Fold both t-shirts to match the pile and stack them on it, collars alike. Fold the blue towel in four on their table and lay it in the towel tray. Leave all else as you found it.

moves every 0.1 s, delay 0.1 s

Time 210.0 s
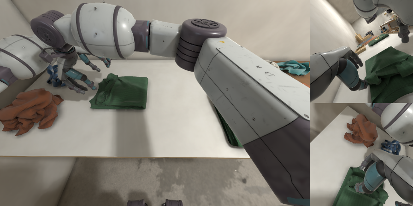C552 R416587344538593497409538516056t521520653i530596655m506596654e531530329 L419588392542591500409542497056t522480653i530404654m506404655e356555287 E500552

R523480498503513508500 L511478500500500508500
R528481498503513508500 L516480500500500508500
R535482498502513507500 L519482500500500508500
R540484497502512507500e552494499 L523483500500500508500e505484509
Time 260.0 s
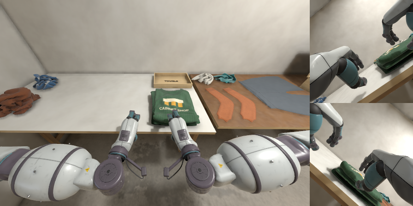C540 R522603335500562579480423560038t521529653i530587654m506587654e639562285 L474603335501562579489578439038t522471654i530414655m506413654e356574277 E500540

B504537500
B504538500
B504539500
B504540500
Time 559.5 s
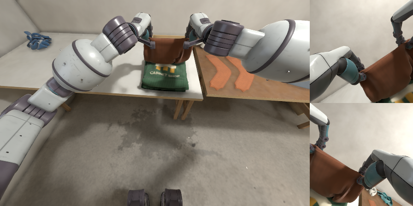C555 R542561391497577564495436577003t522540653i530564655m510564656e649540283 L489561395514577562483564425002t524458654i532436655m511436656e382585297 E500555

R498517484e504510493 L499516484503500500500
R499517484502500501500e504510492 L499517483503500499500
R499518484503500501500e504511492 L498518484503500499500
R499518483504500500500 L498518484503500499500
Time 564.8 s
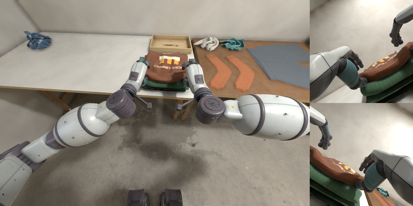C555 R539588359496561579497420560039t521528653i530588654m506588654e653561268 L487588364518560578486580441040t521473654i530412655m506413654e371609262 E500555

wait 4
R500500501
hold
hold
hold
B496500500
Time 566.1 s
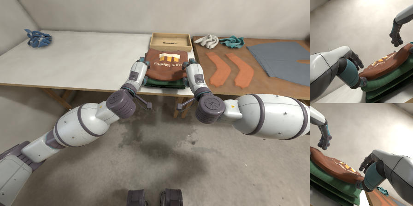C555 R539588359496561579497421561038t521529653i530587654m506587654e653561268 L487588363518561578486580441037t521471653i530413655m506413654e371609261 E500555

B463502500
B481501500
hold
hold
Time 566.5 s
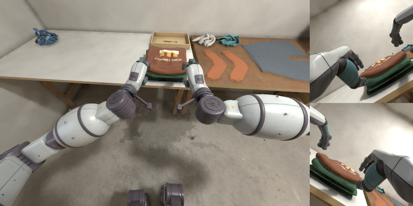C555 R539587360496560580497420560038t521529653i530587654m506587654e653561269 L487588364518560578486580442037t521471653i530413655m506413654e371609262 E500555

hold
hold
hold
hold
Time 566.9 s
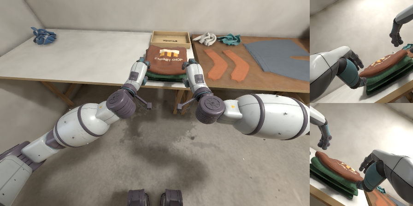C555 R539588360496560580497420560038t521529653i530587654m506587654e653561269 L487588364518560578486580441037t521471653i530413655m506413654e371609262 E500555

hold
hold
hold
hold
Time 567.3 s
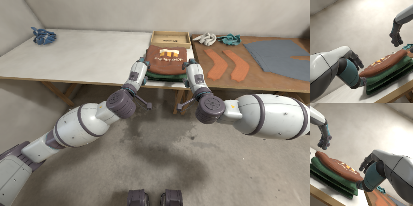C555 R539588360496560580497420560038t521529653i530587654m506587654e653561268 L487588364518560578486580441037t521471653i530413655m506413654e371609262 E500555

R500494500499500500500t500497500i500503500m500503500 L500494500499500500500t500503500i500497500m500497500
R501488502497500500500t500494500i500507500m500507500 L500488502497500501500t500506500i500493500m500494500
R502475504494500500500t500491500i500510500m500510500 L499475504494500502500t500509500i500490500m500491500
R504466506491500499500t500491500i500509500m500509500e504474505 L499465506491500502500t500510500i500490500m500490500e500475535
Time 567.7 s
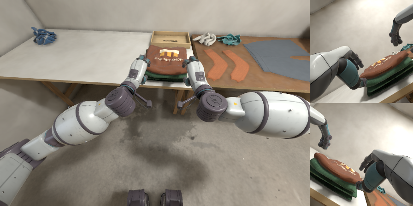C555 R539583360496564577497423564050t521523653i530593654m506593654e654558269 L487583364517564575486577438049t521476653i530407655m506407654e372606266 E500555

R505457509488500499500m500506500e504465507 L498456510488500502500e502466545
R506455513486500499500e503463508 L497456514486500503500e505461549
R507458516485500499500e501465508 L497459517485500504500m500499500e508460547
R508464519484500499500t500499500e498467510 L497464520484500504500
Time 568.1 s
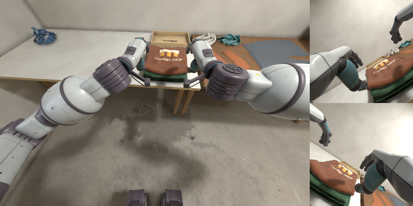C555 R542568364497575566496434575061t521518653i530599654m506599654e655547271 L486568368515575565484566427062t521483653i530401655m506400654e372596280 E500555

R509469523483500499500 L496468524484500504500
R510471527483500500500 L494471529484500504500
R511473531483500500500 L493473534484500504500
R513475535484500499500 L492475538484500504500
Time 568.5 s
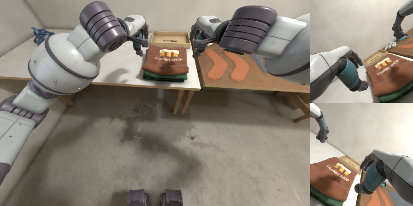C555 R546556373498588547496453588062t521517653i530599654m506599654e654535276 L483556378510588546480547414063t521484653i530401655m506400654e378581297 E500555

R513478539484500499500e487478520 L492478542484500504500e519465530
R514481541484500500500e484480522 L492481544485500503500e520466528
R513486540486500500500e483484522 L491485543486500503500
R512491537488500499500 L492491540488500503500
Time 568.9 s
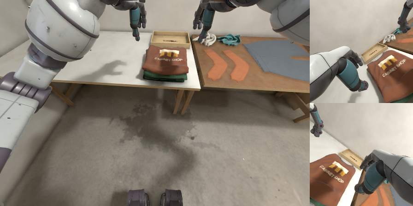C555 R552547390499597522495478597062t521517653i530599654m506599654e646525286 L479547396505597522478522405063t521484653i530401655m506400654e388563312 E500555

R510493528492500499500 L494494530492500502500
R506496517495500500500 L496497519496500501500
R503498507 L498499508
hold
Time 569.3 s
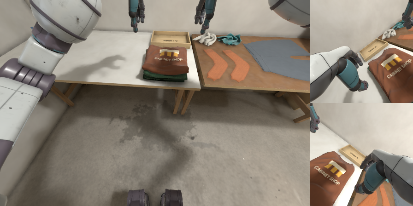C555 R555546398499599513495487599062t521517653i530599654m506599654e642523291 L478546405503599513477513403063t521484653i530401655m506400654e393558316 E500555

hold
hold
hold
hold
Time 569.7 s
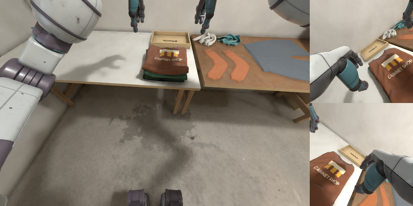C555 R555546398499599514495486599062t521517653i530599654m506599654e642523291 L478546405503599514478514404063t521484653i530401655m506400654e393558316 E500555

R500501500
L500500500
L500501501
hold
hold
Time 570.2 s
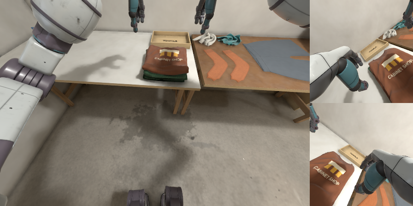C555 R555546398499599514495486599062t521517653i530599654m506599654e642523291 L478546405503599514478514404063t521484653i530401655m506400654e393558316 E500555

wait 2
B502502500
B503505501
B505508501
B507510501
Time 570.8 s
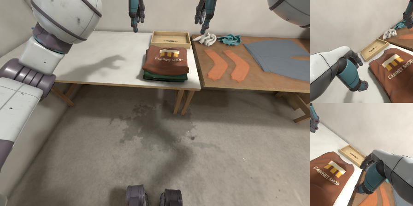C555 R555546398499599514495486599062t521517653i530599654m506599654e642523292 L478546405503599514478514404063t521484653i530401655m506400654e392558316 E500555

R499500501 B509512501
B510514502
B511517502
B513520502
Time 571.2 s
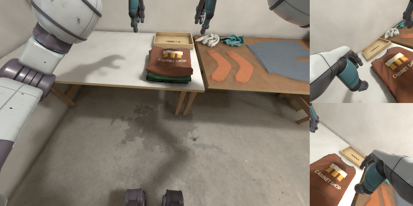C555 R555546399499599514495486599062t521517653i530599654m506599654e641523292 L477546405503599514478514404063t521484653i530401655m506400654e391558317 E500555

B515522502
B517524503
B518526504
B519528504
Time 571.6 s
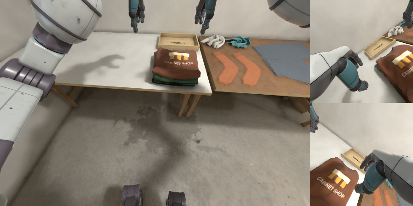C555 R555546399499599514495486599062t521517653i530599654m506599654e642523292 L478546405503599514478514404063t521484653i530401655m506400654e393558316 E500555

B520529503
B521531503
B522533504
B524535504
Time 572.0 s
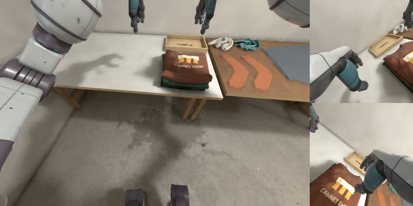C555 R555546399499599514495486599062t521517653i530599654m506599654e642523292 L478546405503599514478514404063t521484653i530401655m506400654e393558316 E500555

B525537504
B526538505
B526539505
B527539505
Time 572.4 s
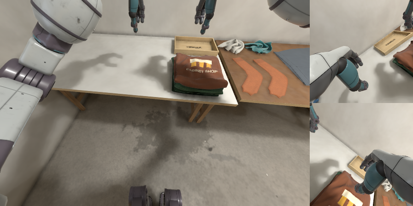C555 R555546399499599514495486599062t521517653i530599654m506599654e640523293 L478546405503599514478514404063t521484653i530401655m506400654e390558317 E500555

B527540504
B528541505
L500500500 B528542505
B529543505
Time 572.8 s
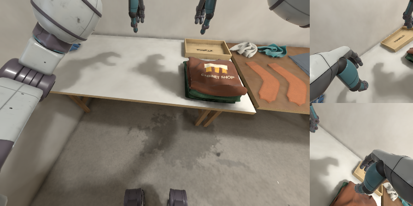C555 R555546399499599514495486599062t521517653i530599654m506599654e640523293 L478546405503599514478514404063t521484653i530401655m506400654e390558317 E500555

B529543505
B529543505
B529542505
B529542505
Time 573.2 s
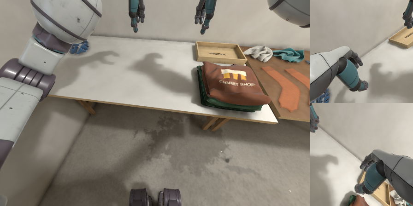C555 R555546399499599514495486599062t521517653i530599654m506599654e642523291 L478546405503599514478514404063t521484653i530401655m506400654e393558316 E500555

B528542505
B528542505
B528541505
B528540505
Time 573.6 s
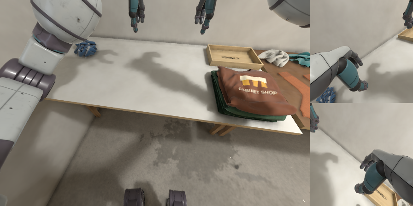C555 R555546399499599514495486599062t521517653i530599654m506599654e640523293 L478546405503599514478514404063t521484653i530401655m506400654e390558317 E500555

B527539505
B526538504
B525537504
B524536504
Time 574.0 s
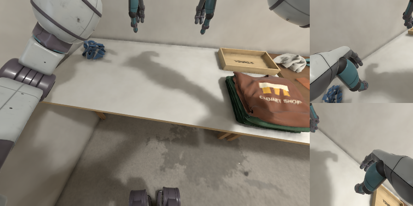C555 R555546399499599514495486599062t521517653i530599654m506599654e642523291 L478546405503599514478514404063t521484653i530401655m506400654e393558316 E500555

B523535504
B522533504
B521531504
B519529504
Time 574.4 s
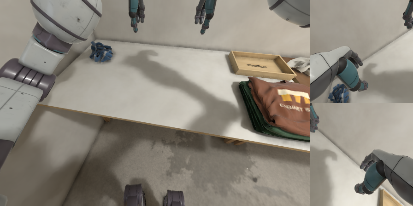C555 R555546399499599514495486599062t521517653i530599654m506599654e642523291 L478546405503599514478514404063t521484653i530401655m506400654e393558316 E500555

B518527503
B517524503
B516522503
B514521503
